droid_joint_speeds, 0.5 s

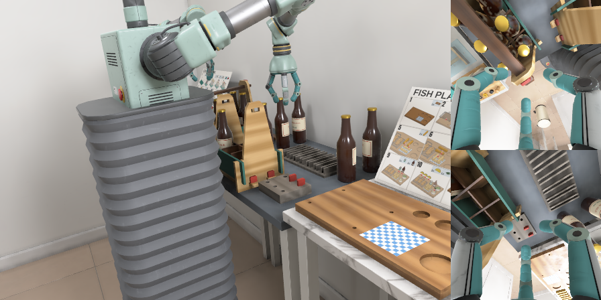R joints 115 22 -118 106 -93 79 -66, 462 -81 279, 0 0 -100, 48 -88 0, 48, tips 0 -31 146, 28 16 146, -28 16 147. L joints 105 70 -85 130 -116 124 -71, 346 320 348, 0 -3 -100, 0 -100 3, 63, tips 0 39 147, 34 -20 147, -34 -20 147. Torso joints 495. Base. Camera -257 -1132 538, 39 86 -31, 89 -44 -11

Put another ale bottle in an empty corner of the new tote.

[-0.05, 0.25, -0.21, -0.46, 0.06, 0.04, -0.56, 0.66, 0.000, 0.000, 0.000, 0.000, 0.000, 0.000, 0.000, 0.000, 0.000, 0.00, 0.00, 0.00, 0.00, 0.00, 0.00, 0.00, 0.56, 0.000, 0.000, 0.000, 0.000, 0.000, 0.000, 0.000, 0.000, 0.000, 0.000, 0.000, 0.000, 0.000]
